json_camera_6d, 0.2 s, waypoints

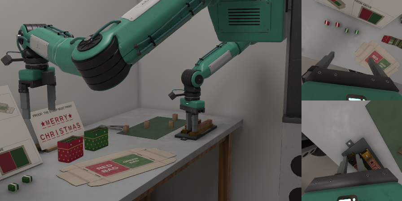R 171 114 1733, 1 98 20, -53 -16 83, 27. L -318 28 1195, 1 98 19, 35 -18 92, 110. Base. Camera 486, -1 -98 -19
{"right": {"position": [0.171, 0.114, 1.733], "rotation": [-0.850, 0.109, -0.515, -0.526, -0.162, 0.835], "gripper": 0.027}, "left": {"position": [-0.318, 0.028, 1.195], "rotation": [-0.936, -0.059, 0.346, 0.351, -0.180, 0.919], "gripper": 0.110}, "base": [0.000, 0.000, 0.000]}

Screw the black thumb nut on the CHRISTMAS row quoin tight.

{"right": {"position": [0.173, 0.114, 1.731], "rotation": [-0.511, 0.170, -0.843, -0.859, -0.094, 0.503], "gripper": 0.027}, "left": {"position": [-0.319, 0.028, 1.195], "rotation": [-0.936, -0.059, 0.346, 0.351, -0.180, 0.919], "gripper": 0.110}, "base": [0.000, 0.000, 0.000]}
